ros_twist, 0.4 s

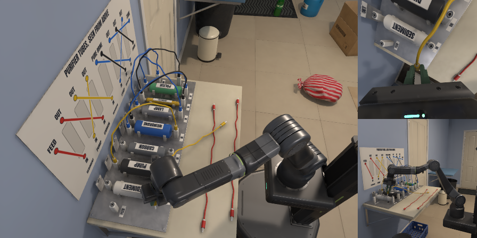R 652 329 143, 20 6 -98, -84 -51 -21, 13. Base. Camera 517 608 999, 11 -60 -79, -99 -17 0

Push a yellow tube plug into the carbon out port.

twist: {linear: {x: 0.188, y: -0.160, z: 0.011}, angular: {x: -0.52, y: -0.30, z: 0.29}}
gripper: {position: 0.000}
cmd_vel: {linear: {x: 0.000, y: 0.000}, angular: {z: 0.000}}
